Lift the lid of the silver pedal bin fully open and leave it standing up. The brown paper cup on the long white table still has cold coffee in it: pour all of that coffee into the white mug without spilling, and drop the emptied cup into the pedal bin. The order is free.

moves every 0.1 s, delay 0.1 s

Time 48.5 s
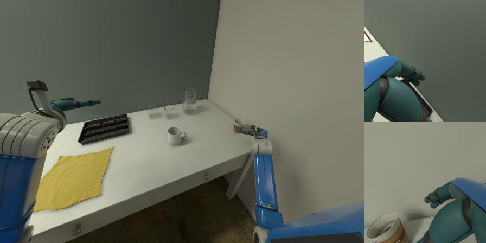C535 R602616389482542589598500520096t515490624i521603625m504604625e569630266 L415545343528520594596491473096t515512623i521394624m504394625e392602260 E488535

R499510527
R499513532
R497515535
R496515535
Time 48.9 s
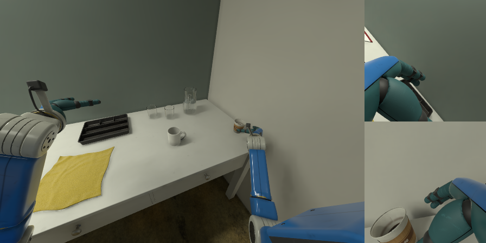C535 R602621401482542589598500520096t515490624i521603625m504604625e567627275 L415545343528520594596491473096t515512623i521394624m504394625e392602260 E488535

R494513531
R494511527
R495509521
R496507516
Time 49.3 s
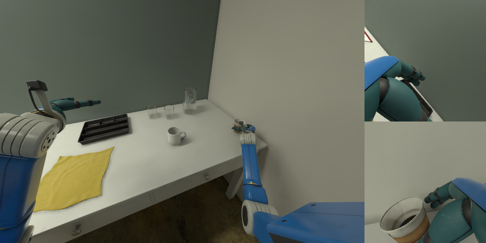C535 R600626411482542589598500520096t515490624i521603625m504604625e564623284 L415545343528520594596491473096t515512623i521394624m504394625e392602260 E488535

R498503510
R499501506e502496506
hold
hold
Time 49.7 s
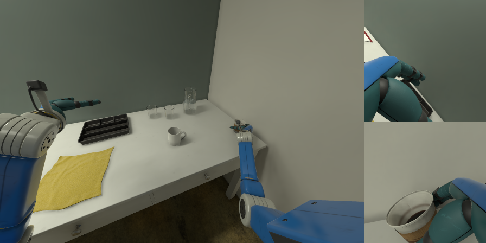C535 R599627414482542589598500520096t515490624i521603625m504604625e564621287 L415545343528520594596491473096t515512623i521394624m504394625e392602260 E488535

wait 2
Rt500505501i500495500m500495500
hold
Rt500505500i500495500m500495500
Ri500496500m500495500
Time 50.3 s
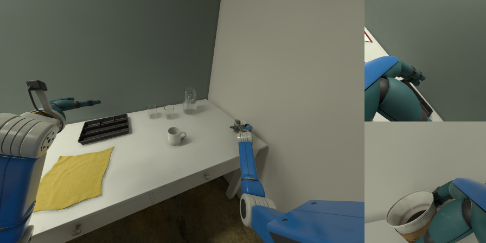C535 R599627414482542589598500520089t515494624i521597625m504599625e564621286 L415545343528520594596491473096t515512623i521394624m504394625e392602260 E488535

Ri500495500m500495500
Ri500495500m500495500
Rt500501499i500495500m500495500
Rt500505500i500495500m500495500
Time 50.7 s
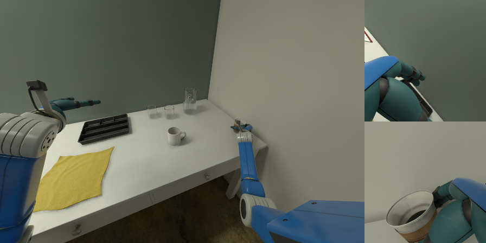C535 R599627414482542589598500520080t516497624i521591625m504593625e564621286 L415545343528520594596491473096t515512623i521394624m504394625e392602260 E488535

Rt500506500i500495500m500495500
Rt500505500i500495500m500495500
Rt500505500i500495500m500495500
Rt500505500i500495500m500495500
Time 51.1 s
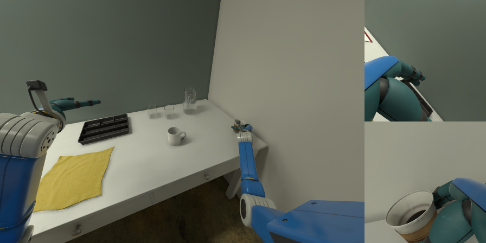C535 R599627414482542589598500520069t516503624i521586625m504587625e564621286 L415545343528520594596491473096t515512623i521394624m504394625e392602260 E488535

Rt500505500i500495500m500495500
Rt500505500i500495500m500495500
Rt499500500i501500500m500495500
Ri500501500m500495500
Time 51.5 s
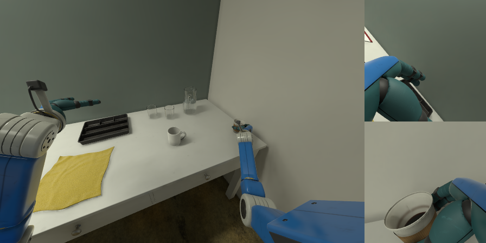C535 R599627414482542589598500520060t515507624i521582625m504581625e564621286 L415545343528520594596491473096t515512623i521394624m504394625e392602260 E488535

Rt500501500i500499500m499500500
Rt500507500i500496500m500500499
Rt501511500i500494500m500499500
Rt501511500i500494500m500497500
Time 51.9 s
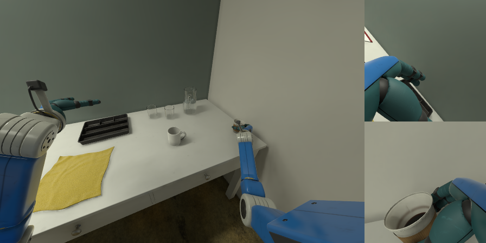C535 R599627414482542589598500520058t515508624i521582626m504580625e564621286 L415545343528520594596491473096t515512623i521394624m504394625e392602260 E488535

Ri500493500m500496500
Rm500495499
Rm500496499
Rt500510499i499494499
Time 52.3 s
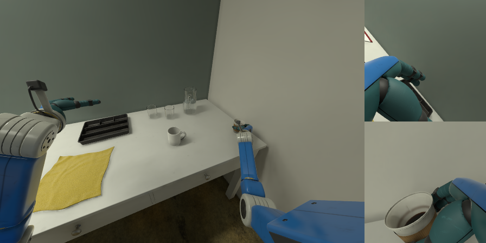C535 R599627414482542589598500520056t515509625i521581626m504579625e564621286 L415545343528520594596491473096t515512623i521394624m504394625e392602260 E488535

hold
R500497499
R500494499
R499489499
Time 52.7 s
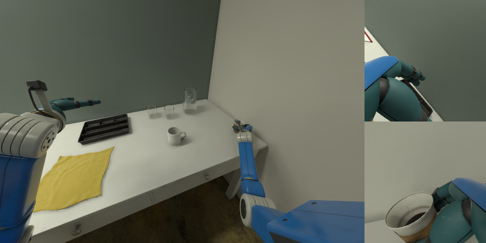C535 R599627414482542589598500520055t515510624i521580625m504579625e564621286 L415545343528520594596491473096t515512623i521394624m504394625e392602260 E488535

R498483499
R497479498500499500500
R495475497500498500500
R492473497500498500500
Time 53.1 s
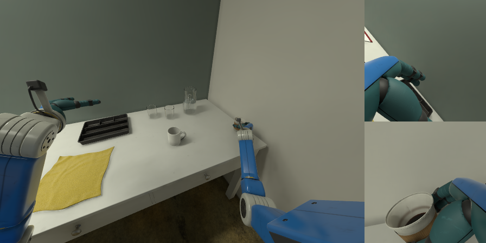C535 R598620414481542589598500521055t515510624i521580625m504579625e565621287 L415545343528520594596491473096t515512623i521394624m504394625e392602260 E488535

R488472496500497500500
R483471495500496500500
R479472493500495500500
R476473493501494500500
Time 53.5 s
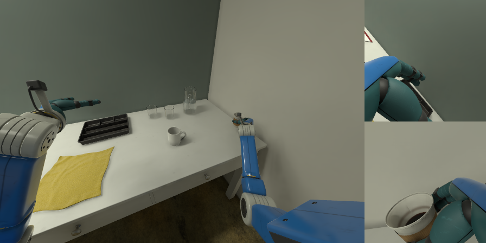C535 R593611413478543588597500525055t515510624i521580625m504579625e564621287 L415545343528520594596491473096t515512623i521394624m504394625e392602260 E488535

R473475492501493500500e501501498
R470478491500493500500e500501497
R468482490500492500500
R465487490500492500500t502508500
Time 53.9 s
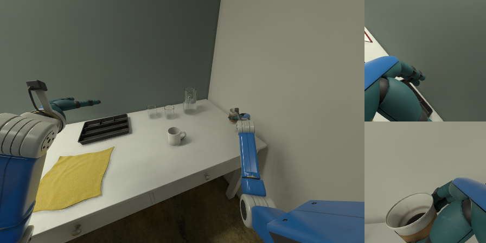C535 R582603410470542585594500533055t515510624i521580625m504579625e564621286 L415545343528520594596491473096t515512623i521394624m504394625e392602260 E488535

R463491489500491500500
R461493489500491500500
R461495489500490500500e499505493
R459496489500490500500e508504493
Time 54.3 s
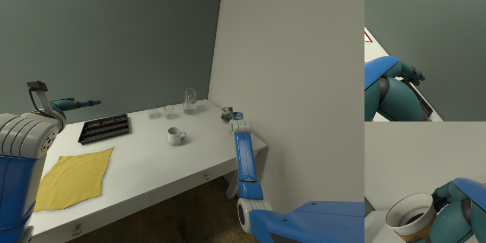C535 R567600406460543581590500544055t516510624i521580625m504579625e561624283 L415545343528520594596491473096t515512623i521394624m504394625e392603260 E488535

R460498488500491500500e508503493
R459498488500491500500e500503494
R459498489500490500500e494503495
R459499489500490500500e494503496
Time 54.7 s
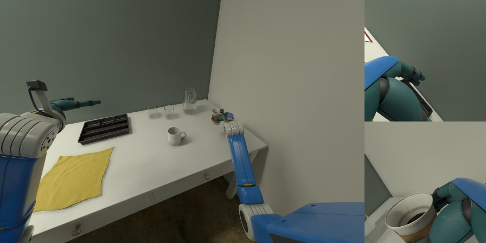C535 R551600402451543576584500555055t516510624i521580625m504579625e562625281 L415545343528520594596491473096t515512623i521394624m504394625e392602260 E488535

R458498489500490501500e499502497
R459498488500490500500e505500499
R460498488501490500500e504500500
R460499489500491500500e498500500
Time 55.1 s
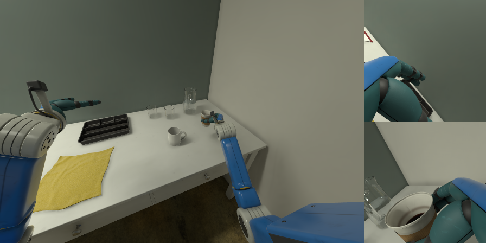C535 R532600397440543568575500566055t516510624i521580625m504579625e562625280 L415545343528520594596490473096t515512623i521394624m504394625e392602260 E488535

R461498490500491500500t500508500e493500501
R463497490500491500500e493500502
R467498490500492500500e499499503
R472498492500494501500e501498504
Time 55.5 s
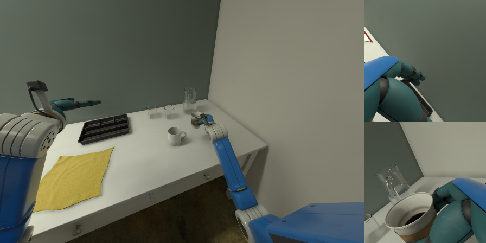C535 R519600394433543561568500574055t515510624i521580625m504579625e560625280 L415545343528520594596490473096t515512623i521394624m504394625e392602260 E488535

R479498494500495501500e504497504
R485498495500496500500e504497504
R491498496e504498503
R494498497500498500500e501499502
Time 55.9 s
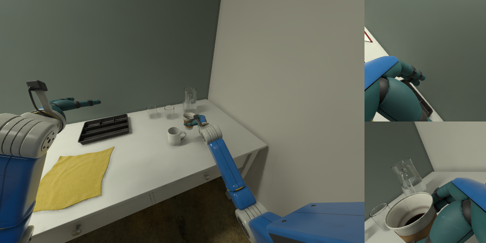C535 R511600391430543557563500578055t515510624i521580625m504579625e562624282 L415545343528520594596490473096t515512623i521394624m504394625e392602260 E488535

Re500500501
hold
hold
hold
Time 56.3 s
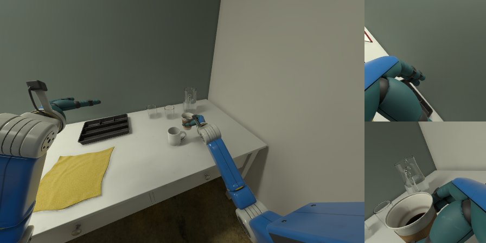C535 R509600391429543556562500578055t515510624i521580625m504579625e562624282 L415545343528520594596490473096t515512623i521394624m504394625e392602260 E488535

hold
R500498499501500498500
R500499499501500495500
R499498499501500492500
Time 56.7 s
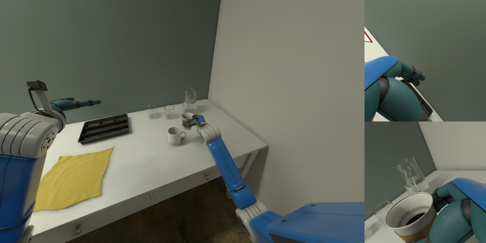C535 R509600391430544556562498579055t515510624i521580625m504579625e562624282 L415545343528520594596490473096t515512623i521394624m504394625e392602260 E488535

R499498499501501490500
R498498499502501488500
R498498499502500487500
R496499499502500485500
